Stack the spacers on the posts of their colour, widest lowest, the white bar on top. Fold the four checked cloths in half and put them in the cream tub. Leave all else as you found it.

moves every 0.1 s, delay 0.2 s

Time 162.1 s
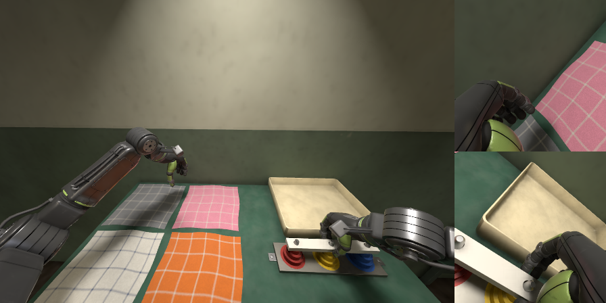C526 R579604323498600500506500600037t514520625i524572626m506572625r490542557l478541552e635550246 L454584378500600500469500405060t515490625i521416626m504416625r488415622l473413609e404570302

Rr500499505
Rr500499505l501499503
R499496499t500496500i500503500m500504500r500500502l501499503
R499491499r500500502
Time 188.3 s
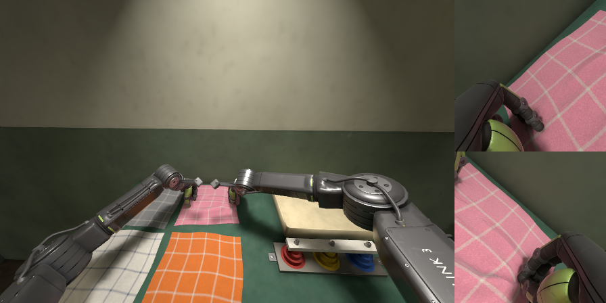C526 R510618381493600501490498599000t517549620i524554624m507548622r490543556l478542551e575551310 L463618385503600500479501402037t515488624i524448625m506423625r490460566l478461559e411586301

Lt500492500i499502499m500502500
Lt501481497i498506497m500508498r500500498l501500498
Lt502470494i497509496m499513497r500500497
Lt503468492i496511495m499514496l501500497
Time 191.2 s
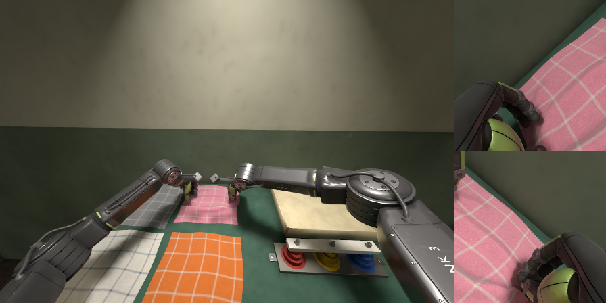C526 R510613380493600501490498599000t517549621i525554625m506547622r490544555l478543550e575548309 L463613384503600500479500402030t515476625i524431626m507431625r490460566l479461559e411584302

Rr500498504l501498503 Lt500517501i499482502m499486502r499500518l501503508
Rt498496501m500503501r500498504l501498504 Lt500529500i498471500m498477502r498487542l500498530
Rt498496501r500499503 Lt500530497i497473497m498473500r495452552l496471547
Lt500521497i498482497m498477499r498439536l492442537
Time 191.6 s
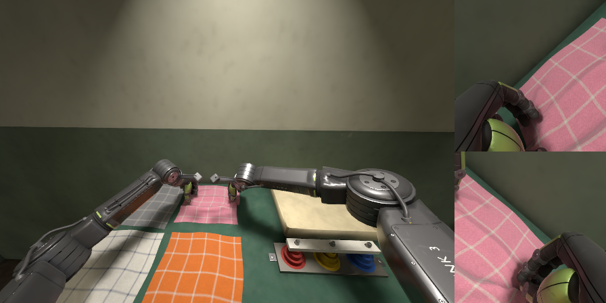C526 R510613380493600501490498599000t517546622i524555626m505549623r490542557l478541552e575548309 L463613384503600500479500402050t515486626i524418628m506422627r490462577l480463564e411584302

Rr500500501l500500501 Li499492498m499485498l492443514
Rr500500501 Lr501478500l497466497
Lr501488498l500486495
Rt499496501i500499500 Ll501493497
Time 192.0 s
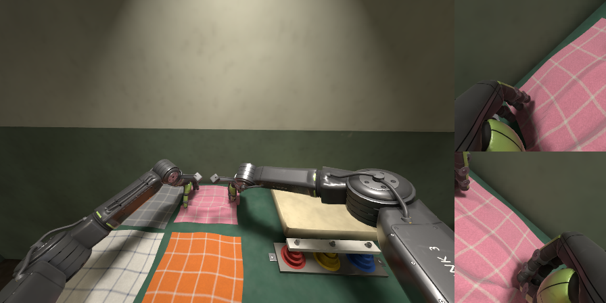C526 R510613380493600501490498599000t516545622i524555626m505549623r490542560l478541554e575548309 L463613384503600500479500402096t515512623i521395624m504395626r487402623l472407607e411584302

Rt498490502i501509502m500507503r500499502l501499501 Ll500495497
Rt498476505i501520504m500521506r500496517l503495507 Lr500499500
Rt499459503i499542500m499540504r498511547l502499531
Rt500456500i498535499m498541501r497550559l497525551
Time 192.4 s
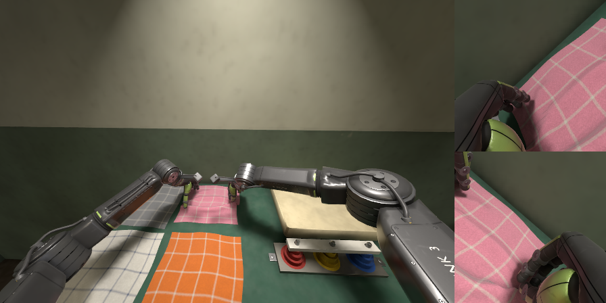C526 R510613380493600501490498599002t515539623i525559627m505554626r490541561l479540555e575548309 L463613384503600500479500402096t515512623i521395624m504394625r488393621l472397603e411584302

Rt501468497i497528495m498535496r496563542l489559542
Ri497516496r499549515l492560518
Rt500492497r501521500l495542496
Rt500496499m501503499r501511498l501515495
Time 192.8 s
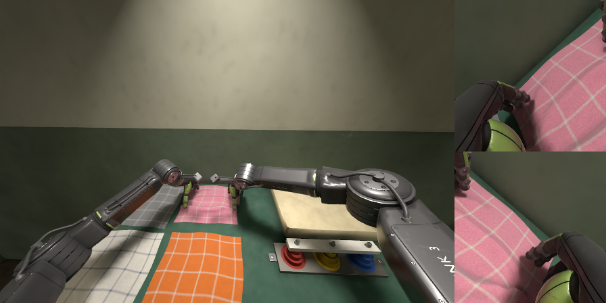C526 R510613380493600501490498599092t515493624i523600626m504601627r487590623l473576610e575548309 L463613384503600500479500402096t515512623i521395624m504394625r488393622l472396602e411584302

Rr500508499l501505498
Rl501503498
Rt500505502i500497501m500498500r500498500l500499501 Lt500495501i500503501m500502500r500502500l500501501
R501500500500499499500i500496501m500495500r500495500l500498501 L501500500i500505501m500505500r500505500l500503502
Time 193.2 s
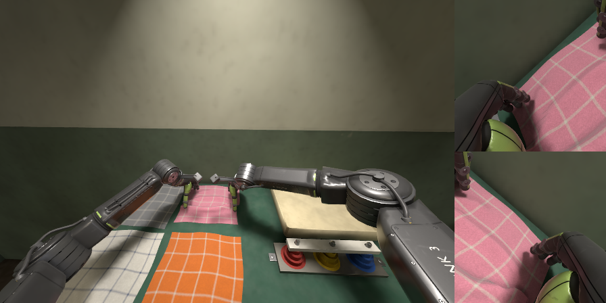C526 R510613380493600501490498599096t515488623i521605625m504606626r487606622l472602604e575548309 L463613384503600500479500402096t515512623i521395624m504394625r488393622l472396602e411584302

R500501500t500505501 L501502500500501501500
R499504500500498498500i500499500m500496500r500497500 L501503501t500497501m500499500r500503500l500503502
R499505501500497497500t500505501m499500500 L501504501501502501500t500499500m500502500
R499504501500497497500t500499500i500506498m500499500r500499500l500502499 L501504501
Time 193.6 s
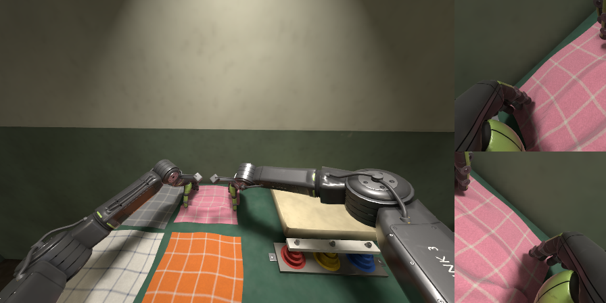C526 R510614381495600501488498599091t515493625i521597627m504602626r487602622l472600604e574548309 L463614385502600500478500402093t515507624i521400625m504398625r488398622l472398604e411584302

R499503501500498498500t500504501i500505499l500501500 L501503501500501501500
R499502500500499499500t500510502i500501500m500497500 L501501501t500501500
Rt500519502i500496501m500495500l500499501
Rt500516501i500494501 L501499499
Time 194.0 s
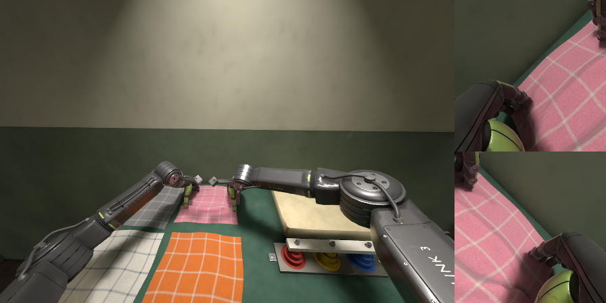C526 R510616381499600500485500599089t515496625i521599626m504601626r487601622l472602604e572549310 L463616386501600500476500403091t515506624i521400625m504400625r488398622l472399604e412585302

Rt500489498i500505499m500502500
Ri500505498
R501500499 L501499499
R501501499 L501501499
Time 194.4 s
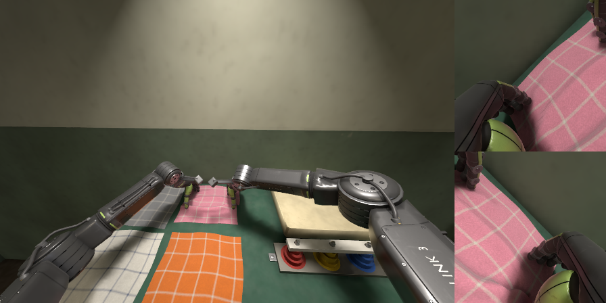C526 R510616381499600500485499599080t515503627i521598626m504598626r487601622l472600604e572549310 L463616386501600500476500403092t515507624i521400625m504400625r488398622l472399604e412585302

R501502499 L501502499
R501502499 L500502499
R501502499 L500502499
R500502499 L500502499
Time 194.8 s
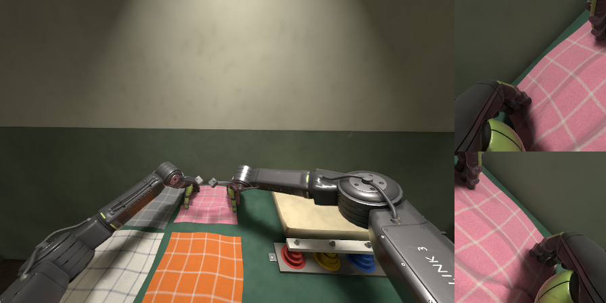C526 R510617381499600500485499599092t515493625i521600625m504600626r487601622l472601604e572550310 L463617386501600500476500403092t515507624i521400625m504400625r488398622l472399604e412585302

R500502499 L501502499
R501503499
R501503499 L501502499
R501504499
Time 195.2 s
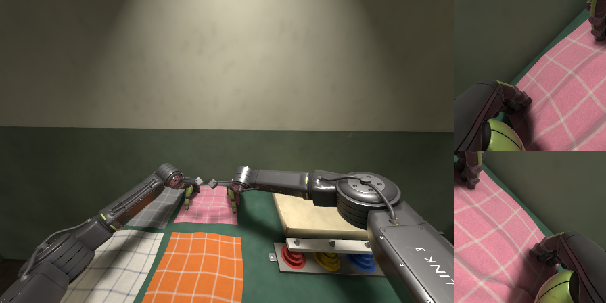C526 R510618382499600501485499599092t515493625i521600625m504600625r487601622l472601604e572550310 L463618386501600501476501403092t515507624i521400625m504400625r488398622l472399604e412586302

L501503499
hold
Rt500501500
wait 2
Rt500502500 Lt501499500
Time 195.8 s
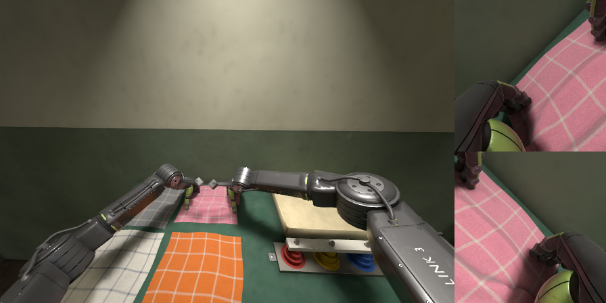C526 R510618382499600501485498599092t515492624i521600625m504600625r487601622l472601604e572551311 L463618386501600501476501403092t515507624i521400625m504400625r488398622l472399604e412586302

hold
Lm500499501
Rt500502500
R501503498
R501503498500500500500t500504500i500498500m500499500r500499500 L500504499500500500500t500497501i500502500m500501500r500502500l500501501
Rm500498500r500498500l500498501 Lt500493501r500507500l501505502
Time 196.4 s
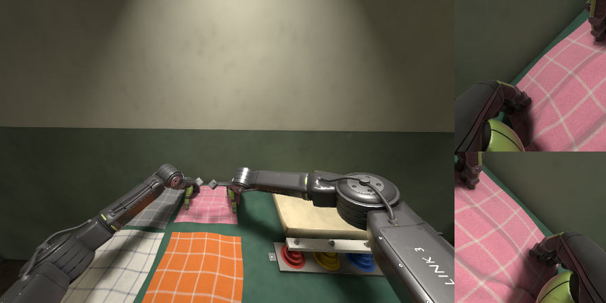C526 R510618382499600502485498599092t515493624i521600625m504600625r487601622l472601604e572551311 L463618387501600501476501403092t515507624i521400625m504400625r488398622l472399604e412586302

Ri500499500 L500503498t500487502i500505501m500502500
Rt500504501m500497500 Lt500482502i500507501m500504500
Rt500505501i500498500m500496501r500498500l500501500
R501503499t500508502m500498501r500495500l500496502 Lt501477501i499509501m500507500r500501500l499498499
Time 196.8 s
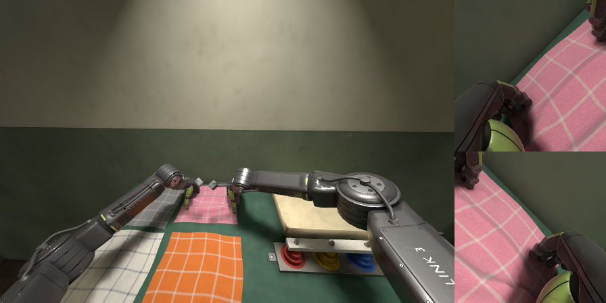C526 R510618382499600502485498599090t515494624i521598625m504601625r488599622l472599605e572551311 L463618386501600501476501403085t515502625i521405626m504400625r488405622l473407608e412586302

Rt500513502i500496501m500496501r500495500 Lt501477500i500508501m500507500r500502500
Rt501518502i500494501m500495501 L501503500t501481500i500505500l499498500
Rt501521501i500493501m500493500 L501503501t501488499i500501499r500503500l499499500
Rt502533499i500488501m500490500 Lt501492499i500500499m500502500r500504500l499501500
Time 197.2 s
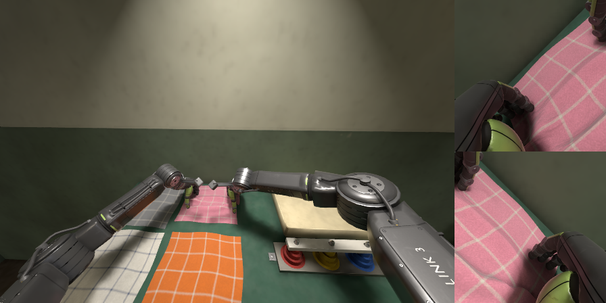C526 R510618382499600502485498599085t515497624i521594626m504600625r488594622l472595607e572551311 L463618386501600500477501403066t515492626i521413627m504408625r488407622l473408608e412586303

Rt503543495i500483500m500488500r500499500 L501502501t501495499r500505500l500503501
R501504501t503541494i500484499m500489500r500497500l501497501 L501502501t500497500i500499500r500503500l500502501
R501504502t502529494i500489498m500491499r500492500l501493502 Lt500503500i500497500m500499500r499499500l500498500
R501503500t499485502i500498499m500489500r500485500l500485502 Lt500507500i500495499r499496500l500497499
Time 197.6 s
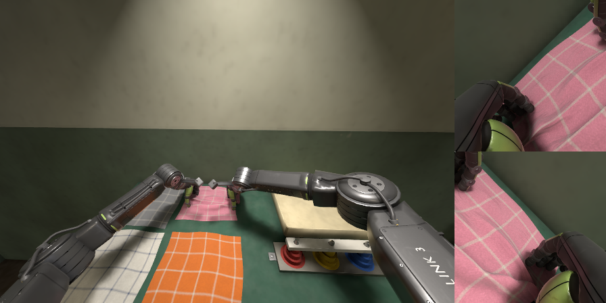C526 R509618382499600501484499599037t516531623i521579627m504588625r488593622l472594607e572551311 L463618386501600501476501403064t515491625i521413626m504409625r488412622l472410609e412586303

Rt498465504i500514499m500504500r500499500l500499500 Lt500507499i500495499m500498500r500496500l500497499
R501498499500500500500t499465503i500521499m500510500r500507500l500506499 L501498499500500500500t500507499
Rt499472501i500517499m500512500 Lt500508499m500498500
R500500498t499479499i500505500m500506500 Lt500504500
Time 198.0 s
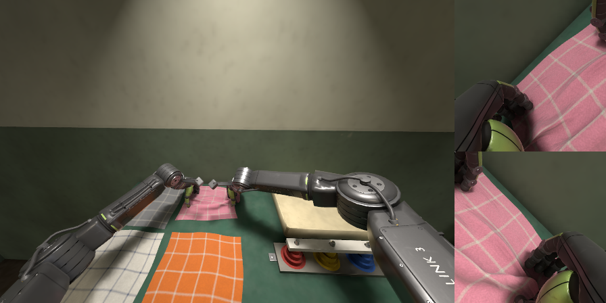C526 R509618382498600502485498599057t516515624i521588625m504587625r488588622l472589609e572550310 L463618386501600500476500403073t515497624i521408625m504408625r488408622l472407608e413586302

Rt500487498i500498500l500502499 L500499498t500500501
hold
Rt500498499 Lt500498500m500501500
Rt500506501 Lt500501500i500501500r500502500l500502501
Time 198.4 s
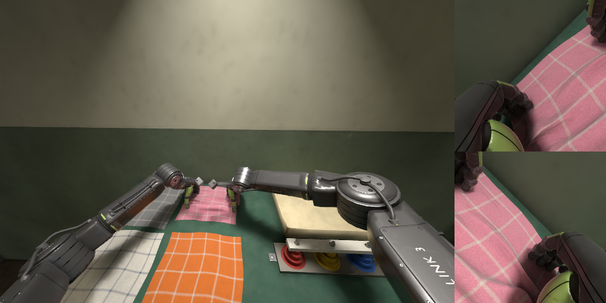C526 R509618382498600502485498599084t515494623i521593625m504593625r488592622l472593608e572550310 L463618386501600500476501403077t515500625i521408625m504407625r488408622l472406608e412586302

Rt500508501m500499500 Lt500495500i500504500m500502500r500506500l500505502
R501500499t500506501 L501500499t501489501i500508501m500504500l500505502
R501502499 L501501499
R501503499t500503501 L501503499t500494500i500503500r500503500l501503500
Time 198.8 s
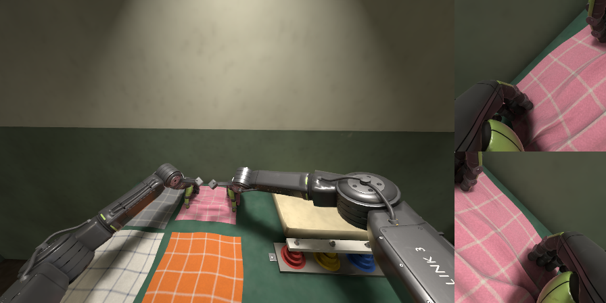C526 R509618382498600502485498599078t515499624i521592625m504593625r488592622l472594607e572550310 L463618386501600501476501403071t515496625i521412625m504408625r488412622l472410609e412586302

Lt500497500r500503500
Rt500503501 Lt500498499m500501500l500502500
R500504500 Lr500503500l500502500
Rt500504500 Lt500498500m500501500
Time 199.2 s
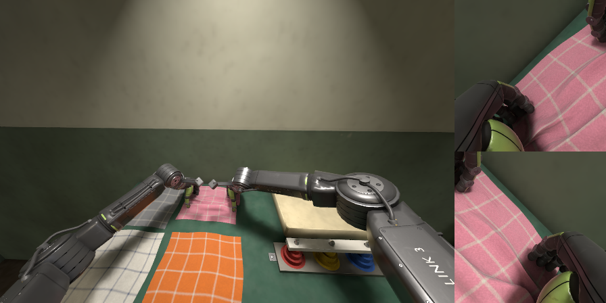C526 R509618383498600501485498599078t515500624i521592625m504592625r488592622l472594607e572551311 L463618386501600500476501403067t515495625i521415625m504411625r488416622l473414609e413586302

Rt500506500i500493500m500495500r500496500l500489502 Lt501490500i500505500m500504500r500503500l500503500
R501503499 Lt502475498i500512499m500508500
Rt500507500i500493500r500496500l500491501 Lt503461493i500519498m500512499
R501503499i500494500m500495500r500496500l500494500 Lt504456489i500521496m500515498r500504500l500503500
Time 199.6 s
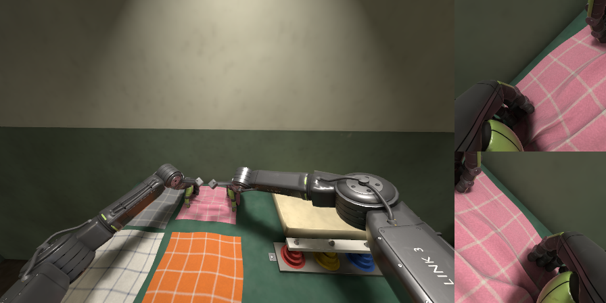C526 R509618383498600502485498599074t515499624i521586625m504591625r488589622l472584609e571551311 L463618386501600500476501403052t515487624i521423625m504416625r488419622l473417610e413586302

Rt500503500i500494500m500495500r500496500l500495500 L500503500t503466488i499520495m500517497r500510500l500509500
Ri500494500m500499500r500495500l500494500 Lt502481493i499516496m501517498r500513500l500513500
Ri500495500r500495500l500494500 L500502498i500512497m501515498r500513500l500513500
Ri500495500r500495500l500494500 L500502499t501489496i500514496m500510499r500510500l500510500
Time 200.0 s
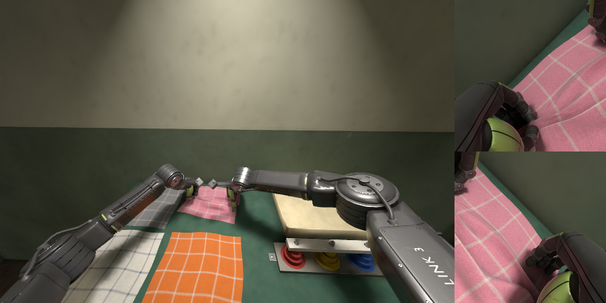C526 R509618382498600502484498599070t515500624i521580625m504590625r488585622l472578609e572551311 L463618386501600501476501403001t518452616i520439622m504432622r488428622l472426610e412586302

Ri500495500r500495500l500494500 L500503499t501487494i500517495m500508499r500508500l500508500
Rr500495500l500495500 Lt501486493r500506500l500506500
Ri500496500r500495500l500495500 Lt501485493i499519494m500505500r500505500l500505500
Ri500496500r500495500l500495500 Lt501483492i499520493m500504500r500504500l500504500
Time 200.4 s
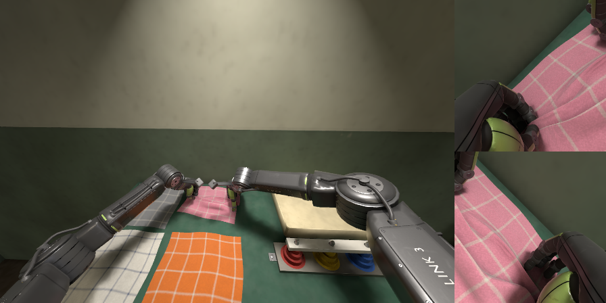C526 R509618383498600501485498599067t515501624i521574625m504590625r488578622l472570609e572551311 L463618387502600501476502403000t518451617i521440624m504443621r488440622l472438610e413586302

Ri500496500r500494500l500495500 Lt501482490i499521492m500505499r500504500l500504500
Ri500496500r500494500l501495500 Lt501481489i498522491m500505498r500504500l500504500
Ri500496500r500494500l501495500 L502504498t501480489m500505499r500504500l500504500
Ri500496500m501500500r500494500l500495500 Li495522491m500505499
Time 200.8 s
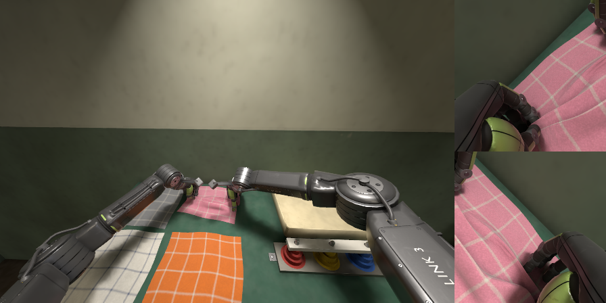C526 R509618383499600501485498599065t515500624i521570625m503590625r488571622l472565609e572551311 L463618387502600502477502403000t519451618i524441625m504446622r488444622l472443610e413586302

Ri500495500r500494500l500495500 Lt502479489i498523491m501505499r500502500
Ri500495500r500494500l500495500 Lt503479488i499524490m501506498r500502500l501501499
Ri500494500r500494500l500495500 L501504498t502478487i496525489m501507497r500502500l501502500
R501503498i500494500r500494500l500495500 Lt502477487i494524490r500502500l500502500
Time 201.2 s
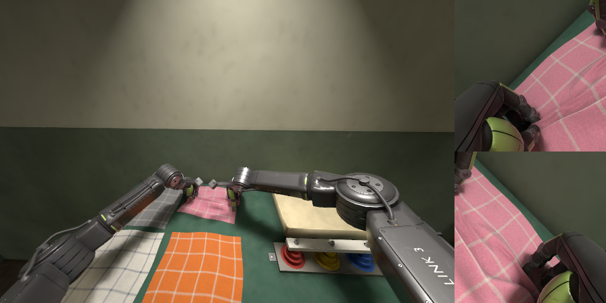C526 R509618383498600502485498599063t515501624i521568626m504590625r488564622l472558609e572551311 L463618387502600502477502403000t519451619i526442626m504447623r488447622l472445609e412586302

R501503498t500507501i500496499m500498500r500506500l499504501 L499503499t503477487i497525489m500507497l500502500
Rt501524499i499487496m500493500r500511500l500519500 Lr500502500
Rt502539495i499479493m500489500l501518500 Li498526488m501508496l500501500
Rt503546490i499480492m500487499r500504500l501511499 Lt504477486l500501500
